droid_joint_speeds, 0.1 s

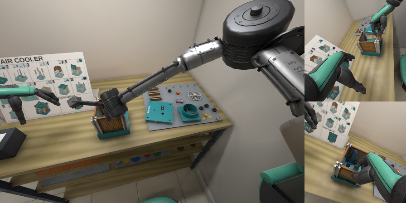R joints 109 14 -120 108 51 -58 122, 460 79 140, 3 25 -97, 100 -7 1, 0, tips 15 38 124, 16 55 125, 6 45 63, -10 43 56, -22 42 51. L joints 48 63 -35 87 100 -77 -35, 501 322 192, -13 -11 -98, -64 77 0, 96, tips 15 12 123, 21 -106 124, 4 -106 125, -13 -107 122, -28 -104 102. Torso joints 312. Base. Head -14 41. Camera 108 -20 551, 69 -18 -70, -23 -97 1

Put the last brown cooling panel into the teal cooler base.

[0.00, 0.00, 0.00, 0.00, 0.00, 0.00, 0.00, 1.00, 0.008, -0.016, 0.001, 0.000, 0.029, 0.002, 0.000, 0.000, 0.000, 0.000, 0.000, 0.000, 0.000, 0.000, 0.000, 0.00, 0.00, 0.00, 0.00, 0.00, 0.00, 0.00, 0.00, 0.000, 0.000, 0.000, 0.000, 0.000, 0.000, 0.000, 0.000, 0.000, 0.000, 0.000, 0.000, 0.000, 0.000, 0.000, 0.000, 0.000, 0.000, 0.00, 0.00, 0.00]
